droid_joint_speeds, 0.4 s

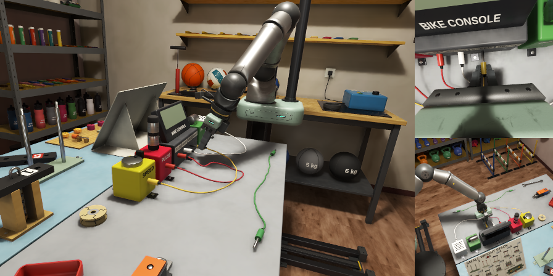R joints -18 54 -32 90 3 40 86, 614 -122 48, 0 -39 -92, -100 1 0, 12. Torso joints 519. Base. Camera 1398 118 347, -91 -26 -32, -29 95 5

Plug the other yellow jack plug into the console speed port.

[0.08, 0.00, 0.00, -0.01, -0.01, -0.02, -0.07, 1.00, 0.000, 0.000, 0.000, 0.000]
